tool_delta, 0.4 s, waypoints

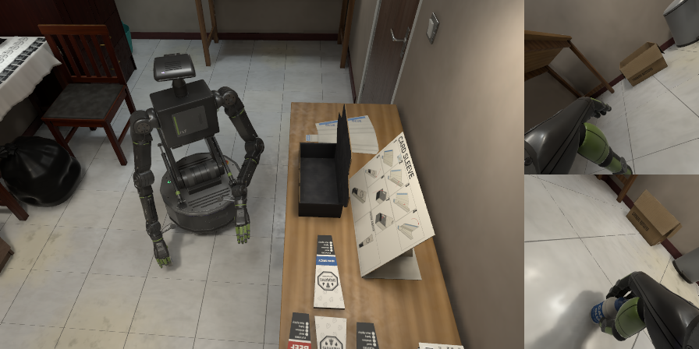R -607 1839 1030, 1 100 1, 35 0 -94, 31, tips 15 20 124, 21 67 126, 4 67 125, -12 61 122, -28 90 109. L -167 1563 1010, 3 94 -33, -7 33 94, 96, tips 15 12 123, 21 -106 124, 4 -106 125, -13 -107 122, -28 -104 102. Base. Camera 1901, -3 74 67, 100 3 0

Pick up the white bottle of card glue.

R501500496500500500485t501511498i500494499m500495499r500500500l500500500 L499499496500500500500t500500500i500500500m500500500r500500500 B500500500
